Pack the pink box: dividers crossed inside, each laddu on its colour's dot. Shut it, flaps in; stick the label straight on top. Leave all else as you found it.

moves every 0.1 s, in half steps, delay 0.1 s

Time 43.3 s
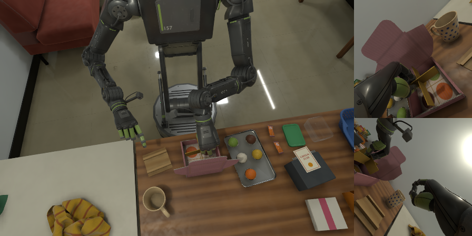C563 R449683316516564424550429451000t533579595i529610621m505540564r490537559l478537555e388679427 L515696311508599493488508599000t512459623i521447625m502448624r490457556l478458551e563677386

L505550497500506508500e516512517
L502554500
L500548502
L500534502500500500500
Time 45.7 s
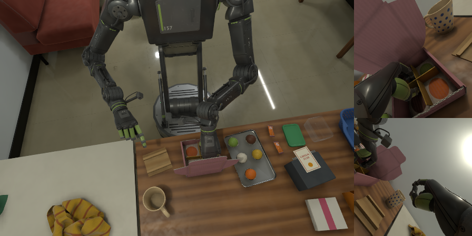C563 R449683316516564424550429451000t533578594i529610621m505540564r490537559l478537555e388679427 L516713309501600494493506600016t514469625i523438626m505438625r490459562l478461558e566681392

L501442506r500500502
L501430512r500500502
L499430523
L498442529r500501502
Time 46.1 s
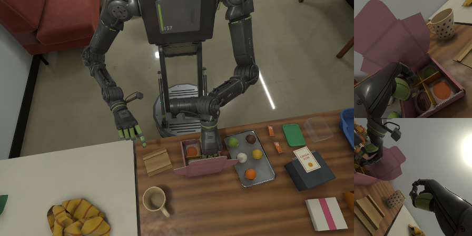C563 R449683316516564424550429451000t533578594i529610621m505540564r490537559l478537555e388679427 L516700311501600494493506600016t514468625i524438626m506438625r490459565l479461559e566679389

L499462527e505492495
L501482514
hold
hold
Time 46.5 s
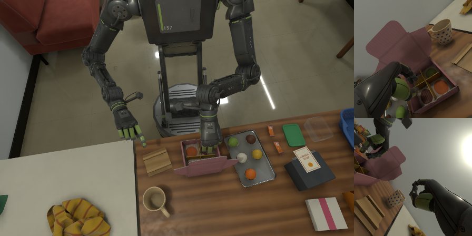C563 R449683316515564424550429451000t533578594i529610621m505540564r490537559l478537555e388679427 L516694315501600494493506600016t515468625i524438626m506438625r490460566l479461559e567678389

hold
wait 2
L504498501
hold
hold
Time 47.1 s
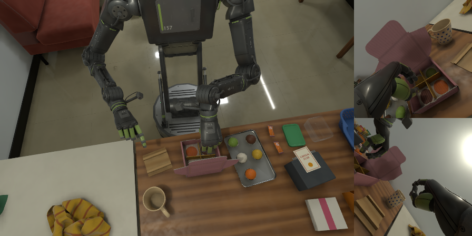C563 R449683316516564424550429451000t533578594i529610621m505540564r490537559l478537555e388679427 L516694315501600494493506600016t514468625i524438626m506438625r490460566l479461559e567678389

hold
Lt501501500i500498500
Lt500510502i499487503m499507494
Lt500526502i498472502m499518476
Lt500537499i495464499m500519459
Lt500533496i492471495m501508462
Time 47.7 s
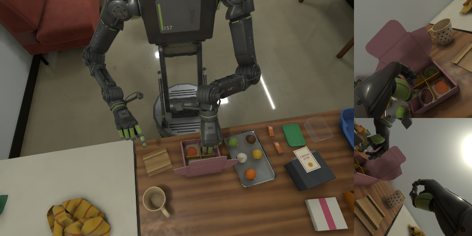C563 R449683316516564424550429451000t533578594i529610621m505540564r490537559l478537555e388679427 L516694315501600494493506600029t515479627i523424628m505447616r490460566l479461559e567678389

Lm501502477
hold
Lm500500495
hold
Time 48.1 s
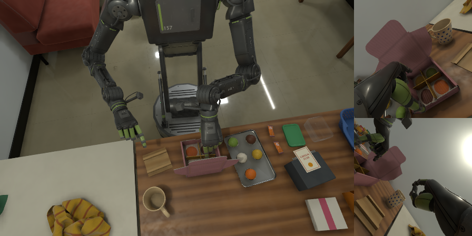C563 R449683316516564424550429451000t533578594i529610621m505540564r490537559l478537555e388679427 L516694315501600494493506600068t515511623i516399625m506458578r490460566l479461559e567678389

hold
hold
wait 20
L519486504490500500500t501489502i500505500
L540474506482500502500t501482502i500511500
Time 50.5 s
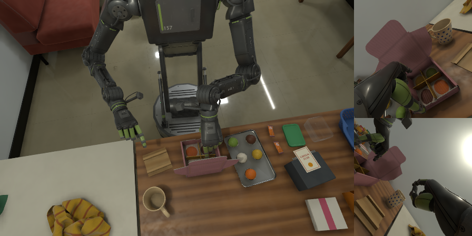C563 R449683316516564424550429451000t533578594i529610621m505540564r490537559l478537555e388679427 L516694315501600493493507600069t515512623i515399625m506457574r490460566l479461559e569678389

L560464506474502503500t500484501
L571460506468504503500t500488500i500505498
L577458506464504502500t500495500i500507499
L578460504464506502500t500496500i500505500e586492558
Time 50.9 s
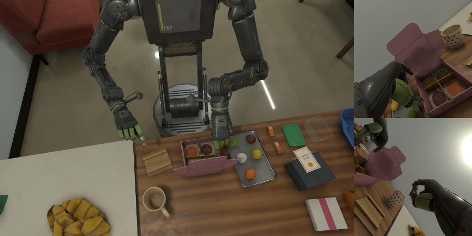C563 R449683316516564424550429451000t533578594i529610621m505540564r490537559l478537555e388679427 L527687315499597476494524597045t515494624i515410625m506457574r490460566l479461560e579679396

L584466499465510501500t500496500e591480563
L586476490471514500500t500486499i500510500m500500498r500499498l500500499e586470562
L580498473487520499500t500496500i500507500m500500499r500500499l500500499e576456539
L568524455506522499500t500503500i500499500m500500501r500500501l500500501e556448505
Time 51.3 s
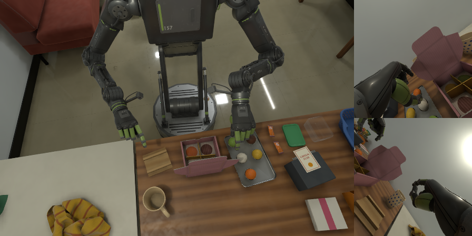C563 R449683316516564424550429451000t533578594i529610621m505540564r490537559l478537555e388679427 L545680314496588453500547588035t515487624i515417625m506457574r490460566l479461559e598675409

L548536447520520500500m500500501r500500501l500500501
L530542447529516500500
L518542449533514501500
L514540452533512501500
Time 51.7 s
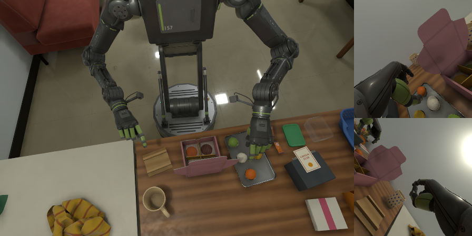C563 R449683316515564424551429451000t533578594i529610621m505540564r490537559l478537555e388679427 L556688303491593465514536592037t515489624i515417625m506457574r490460566l479461560e605665406

L513538452533512501500
L513538454533512501500
L511536457531510502500
L509530465527506501500
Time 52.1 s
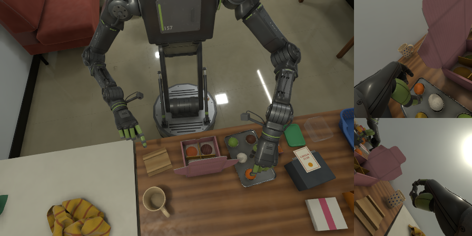C563 R449683316515564424551429451000t533578594i529610621m505540564r490537559l478537555e388679427 L559697294487599491522512597038t515490624i515417625m506457574r490460566l479461560e600659392

L506516480514504499500
L503504495504502499500
hold
hold
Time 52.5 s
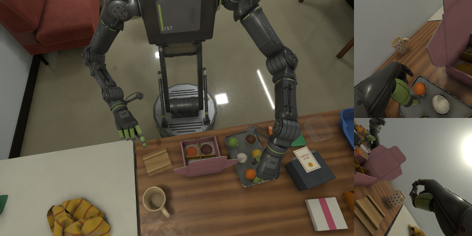C563 R449683316515564424550429451000t533578594i529610621m505540564r490537559l478537555e388679427 L560702289486599504526500596038t515490624i515417625m506457574r490460566l479461560e593656384

L505514503
L505530503
L505536503
L505534503
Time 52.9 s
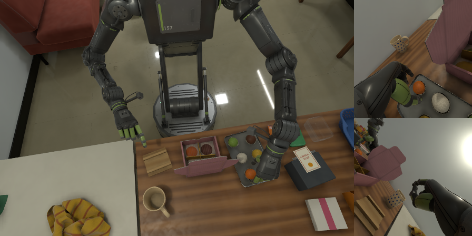C563 R449683316515564424551429451000t533578594i529610621m505540564r490537559l478537555e388679427 L561705289487599504526500597038t515490624i515417625m506457574r490460566l479461560e592657384

L503532504
L498526502
L498512502
L500502502
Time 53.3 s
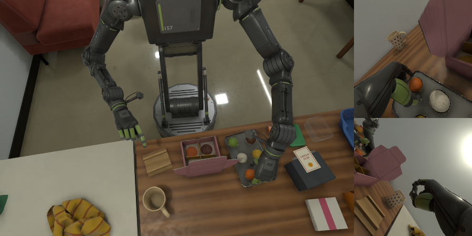C563 R449683316515564424551429451000t533578594i529610621m505540564r490537559l478537555e388679427 L561712289486599504526500597038t515490624i515417625m506457574r490460566l479461560e591660385

hold
Lt500493500i500506500
Lt500487500i500512500
L500498502t500487500i500512500
Lt500499500i500501500
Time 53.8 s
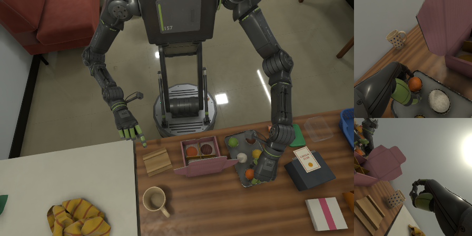C563 R449683316515564424551429451000t533578594i529610621m505540564r490537559l478537555e388679427 L561713290487599503526500597029t515484624i515422625m506457574r490460566l479461560e591660385

Lt500499500i500502500m500500499r500500499l500500499
Li500503500m500500498r500500498l500500498
L500494502
L500480502t500497499
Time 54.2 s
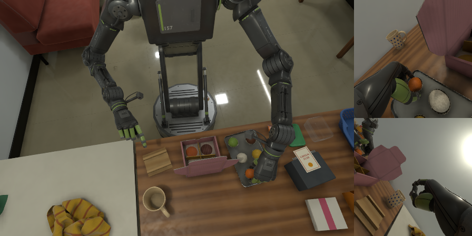C563 R449683316515564424551429451000t533578594i529610621m505540564r490537559l478537555e388679427 L562713290487599503526500597023t515480625i515427626m506457573r490460565l478461558e591660385

L500464502i500503499m500500499
L500450502
L498444502t500498500r500500499
L498446502
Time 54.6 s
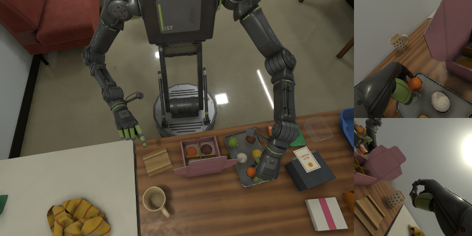C563 R449683316515564424551429451000t533578594i529610621m505540564r490537559l478537555e388679427 L562704289487599503526500597020t515478624i515429625m506457571r490460564l478461558e593657385

L500456502
L500472502
hold
hold
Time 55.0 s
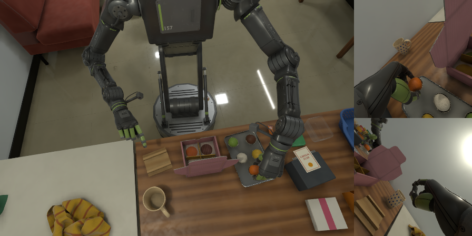C563 R449683316515564424551429451000t533578594i529610621m505540564r490537559l478537555e388679427 L562698290487599503526500597020t515478624i515429625m506457571r491460563l478461558e594655384

hold
L494494522
L487488544500502500500
L479480566502506498500
L467476578502508498500e541498538
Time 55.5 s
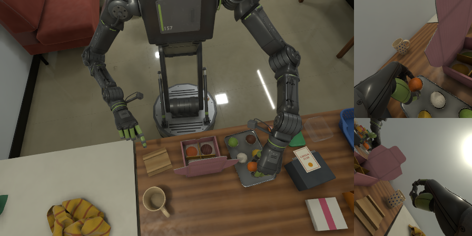C563 R449683316515564424551429451000t533578594i529610621m505540564r490537559l478537555e388679427 L560697294487599503526500596020t515478624i515429625m506457571r491460563l478461558e597656387

L451474580502510498500
L438476576502512500500
L423478563502514500500
L412482549502516500500
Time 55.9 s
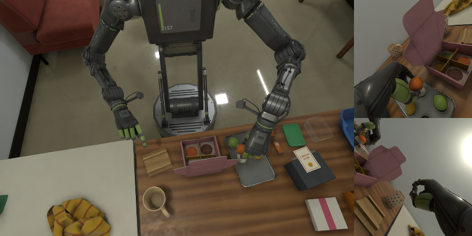C563 R449683316515564424551429451000t533578594i529610621m505540564r490537559l478537555e388679427 L548691312489599505534499594020t515478624i515429625m506457571r491460563l478461558e603657394

L403488535500516500500
L401496523500516502500
L399502513500516502500
L399510507500516502500
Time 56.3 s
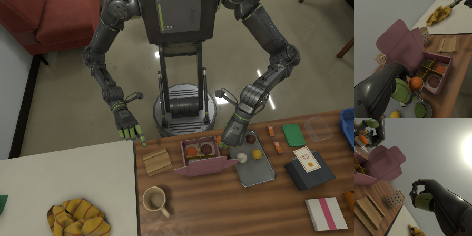C563 R449683316515564424551429451000t533578594i529610621m505540564r490537559l478537555e388679427 L530690318489599506544499590020t515478624i515429625m506457571r491460563l478461558e598659390

L404514500500516502500
L411516496500514502500
L428516497498510502500
L448514497498508502500
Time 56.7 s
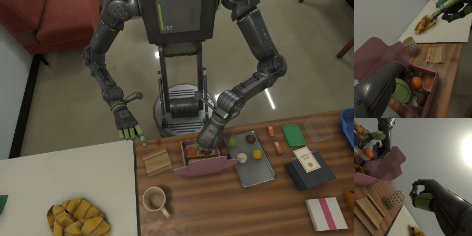C563 R449683316515564424550429451000t533578594i529610621m505540564r490537559l478537555e388679427 L509693317489599508554499584020t515478624i515429625m506457571r491460563l478461558e584662382

L475508499
L494500501
hold
hold
